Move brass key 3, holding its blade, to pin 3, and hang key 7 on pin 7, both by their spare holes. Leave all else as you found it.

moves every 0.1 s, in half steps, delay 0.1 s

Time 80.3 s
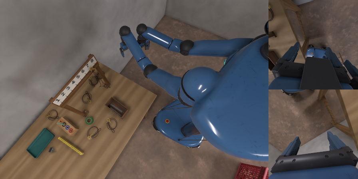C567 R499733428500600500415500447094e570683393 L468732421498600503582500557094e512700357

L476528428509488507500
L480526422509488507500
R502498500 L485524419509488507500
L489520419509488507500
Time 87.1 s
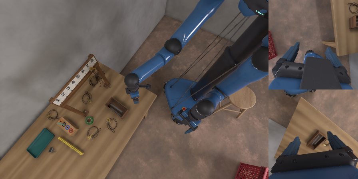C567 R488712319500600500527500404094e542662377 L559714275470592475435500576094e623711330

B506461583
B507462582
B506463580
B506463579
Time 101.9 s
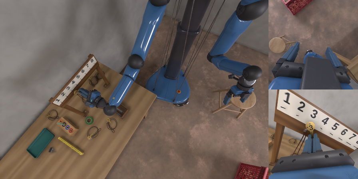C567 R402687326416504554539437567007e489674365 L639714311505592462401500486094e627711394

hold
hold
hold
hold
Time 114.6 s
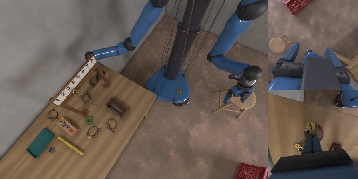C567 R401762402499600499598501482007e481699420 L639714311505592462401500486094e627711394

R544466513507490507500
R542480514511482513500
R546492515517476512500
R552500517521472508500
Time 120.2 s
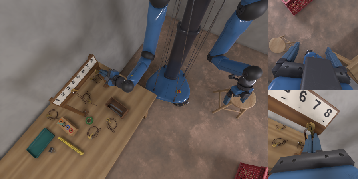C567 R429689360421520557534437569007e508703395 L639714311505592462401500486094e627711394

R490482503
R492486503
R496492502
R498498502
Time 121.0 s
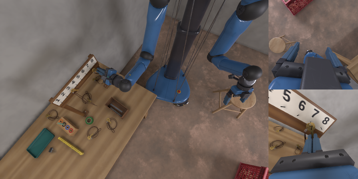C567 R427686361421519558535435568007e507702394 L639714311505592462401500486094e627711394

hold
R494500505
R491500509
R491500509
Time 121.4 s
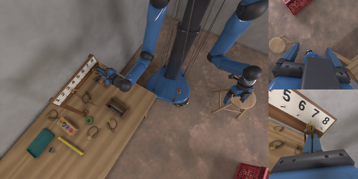C567 R427686361421519558535435568007e506702394 L639714311505592462401500486094e627711394

R491500507
R493500507
R493502507
R489502507
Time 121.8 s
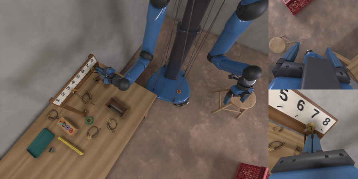C567 R425686363421519559535435568007e506702395 L639714311505592462401500486094e627711394

R487502507
R489502507
R491502507
R494500505
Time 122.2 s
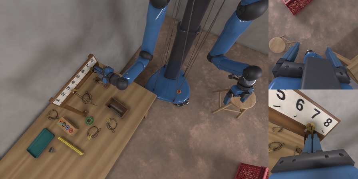C567 R422687364421519559535435568007e505702396 L639714311505592462401500486094e627711394

hold
hold
hold
R500500500500500500510
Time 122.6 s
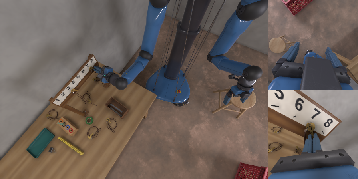C567 R421687365421519558535435568007e505703396 L639714311505592462401500486094e627711394

R500500500500500500506
hold
hold
hold
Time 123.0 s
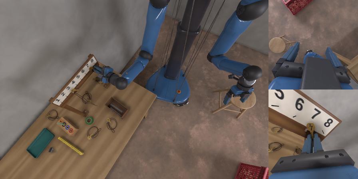C567 R421687365421519559535435568013e505703396 L639714311505592462401500486094e627711394

hold
hold
hold
hold
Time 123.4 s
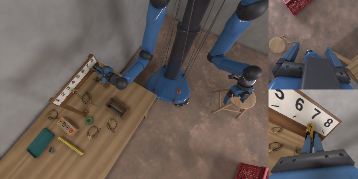C567 R421687365421519558535435568013e505703396 L639714311505592462401500486094e627711394

hold
hold
hold
hold
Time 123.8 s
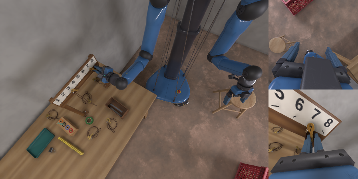C567 R421687365421519558535435568013e505702396 L639714311505592462401500486094e627711394

hold
hold
hold
hold
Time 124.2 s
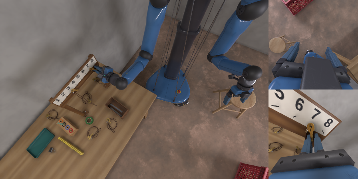C567 R421687365421519558535435568013e505703396 L639714311505592462401500486094e627711394

hold
hold
hold
hold
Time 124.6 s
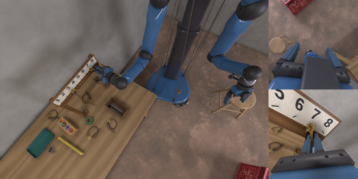C567 R421687365421519558535435568013e505703396 L639714311505592462401500486094e627711394

hold
hold
hold
hold
R510502497
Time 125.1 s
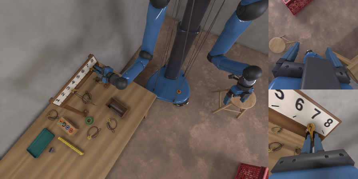C567 R421687365421519558535435568013e505703396 L639714311505592462401500486094e627711394

R521508494
R529512491498498500500
R533512488494494499500
R533514486490490497500
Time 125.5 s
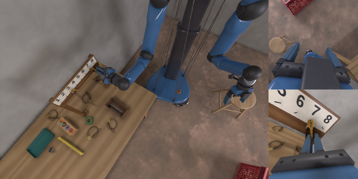C567 R425689363421519558534436568013e507703397 L639714311505592462401500486094e627711394

R535514484485486496500
R537514484483484494500
R540516482481482492500
R544518483481480490500
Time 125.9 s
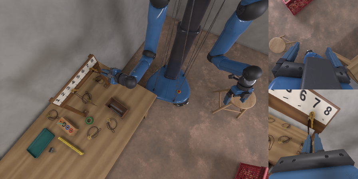C567 R434692360416529545522443579013e513706402 L639714311505592462401500486094e627711394

R547518487479480488500
R548518495476480486500
R548520501476478484500
R549522507476478482500
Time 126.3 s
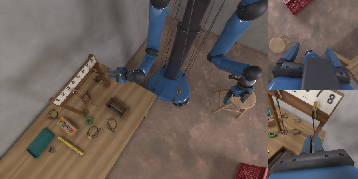C567 R445696357414544525504457590013e518709412 L639714310505592462401500486094e627711394

R546524513476480480500
R529528527477486476500
R510532541477494472500
R495530545477502472500
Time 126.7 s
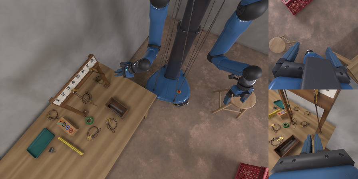C567 R453701361419558506487472595013e521710421 L639714311505592462401500486094e627711394

R483528544477506472500
R476526541477508474500
R474522537475510475500
R476520535473512475500
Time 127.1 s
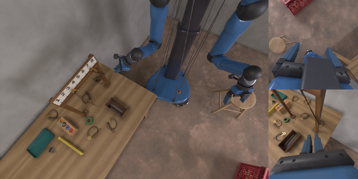C567 R449709371435576495487496599013e523711429 L639714311505592462401500486094e627711394

R474518535476510478500
R464520542482508484500
R453522551489506489500
R446524556493502495500
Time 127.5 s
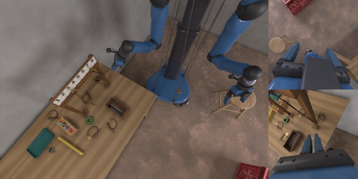C567 R442713380447584486495514599013e524711429 L639714311505592462401500486094e627711394

R442524557
R445522554
R451518549
R456516541
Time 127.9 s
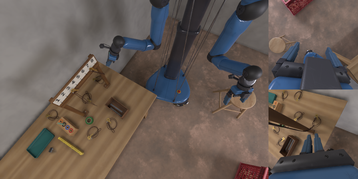C567 R430718391448584484495516599013e523711429 L639714311505592462401500486094e627711394

R463514534
R478508520
hold
hold
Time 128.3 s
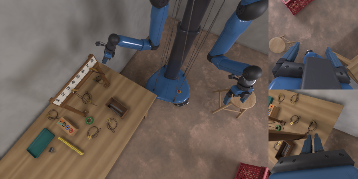C567 R422721398448584484495516599013e520711428 L639714311505592462401500486094e627711394

hold
hold
hold
B499494500
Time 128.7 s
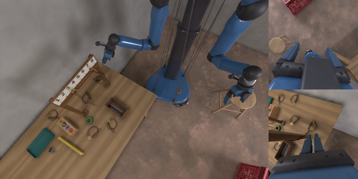C567 R423721398448584484495516599013e520711428 L639714311505592462401500486094e627711394

B498484500
B496474500
B495466500
B494459500
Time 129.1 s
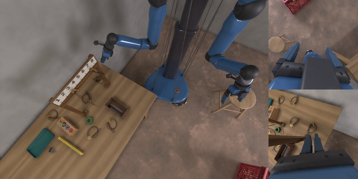C567 R416720401447584485495515599013e510711432 L632715314505592462401500486094e618711399

B494456500
B493456499
B494460499
B495466500
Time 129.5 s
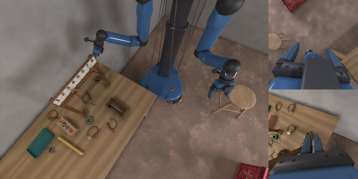C567 R397721411448584484496516599013e493711441 L613714323505592462401500487094e600711407

B496474500
B497483500
hold
hold
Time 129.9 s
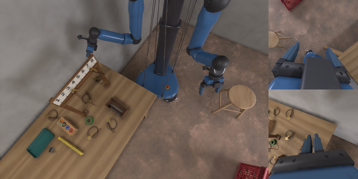C567 R387722415448584484496516599013e486711444 L604714327506592462401500487094e593711411

hold
hold
hold
hold
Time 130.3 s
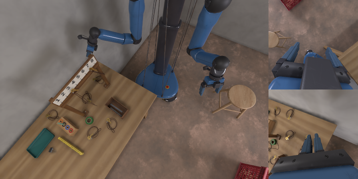C567 R389721414448584484495515599013e486711444 L605715327505592462401500486094e593711411

R497518488501496494500
R499534470505492487500
R502544460506490483500
R501550454506488479500
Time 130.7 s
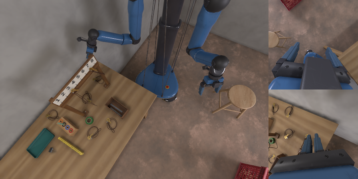C567 R388726411454587485493514599013e482710443 L604714327505592462401500487094e593711411

R499558452508488477500
R499564450509488475500
R501564450511488473500
R503562453513488472500
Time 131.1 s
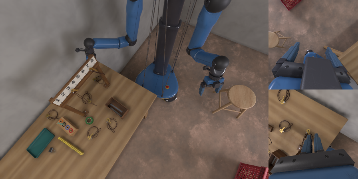C567 R388740399472595488486509599013e472709437 L604714327505592462401500487094e593711411

R506556463511490473500
R509550473511492475500
R510544483510494479500
R509538489508496483500
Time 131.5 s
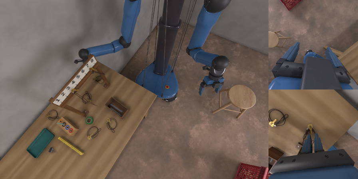C567 R390753392493600496479502598013e463706431 L604714327505592462401500487094e593711411

R507534493505498489500
R508532495503498494500
R506520497
R502504498
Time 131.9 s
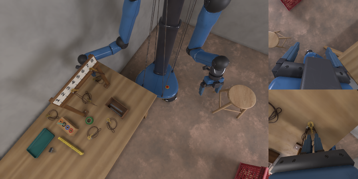C567 R391760390501600500478500597013e461705429 L604714327505592462401500487094e593711411

hold
hold
R508516499
R514532497498500502500
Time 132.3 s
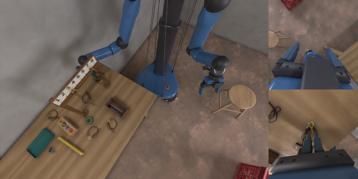C567 R392760390501600500478500597013e461705429 L604714327505592462401500487094e593711411

R514540497498498502500
R512542497
R506538499
R502530500
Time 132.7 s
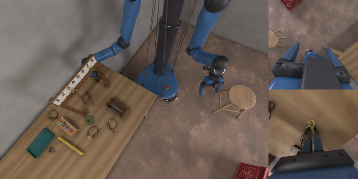C567 R394769389500600500477500597013e463706430 L604714327505592462401500487094e593711411

R500522500
R500516500
R500508500
hold
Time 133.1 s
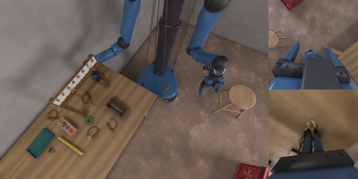C567 R395775389500600499477500597013e463706430 L604714327505592462401500487094e593711411

hold
hold
hold
hold
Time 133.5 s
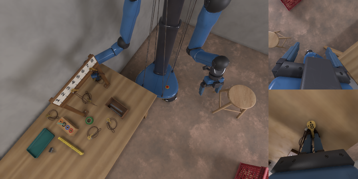C567 R395775389500600499477500597013e463706430 L604714327505592462401500487094e593711411

R500500500500500500487
hold
hold
hold
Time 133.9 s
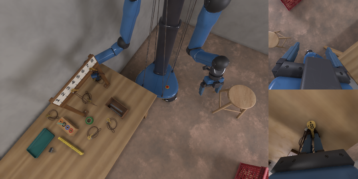C567 R395775389500600499477500597013e463706430 L604714327505592462401500487094e593711411

hold
hold
hold
hold
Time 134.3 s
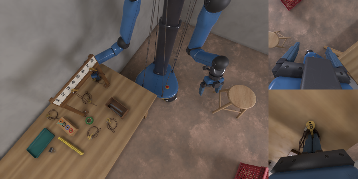C567 R395775389500600499477500597007e463706430 L604714327505592462401500487094e593711411

hold
hold
R500496500500506500500
R500492500500512500500
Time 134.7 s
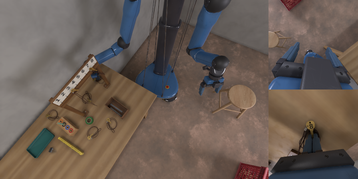C567 R395775389500600499477500597007e463706430 L604714327505592462401500487094e593711411

R500490500500518500500
R498488500500522500500
R494488501500524500500
R490488499500528500500
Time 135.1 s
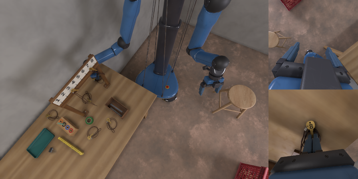C567 R394772389499600499492501600007e463706430 L604714327505592462401500487094e593711411

R485492496500532500500
R483496496500534500500
R481498496500534500500
R481498496500536500500
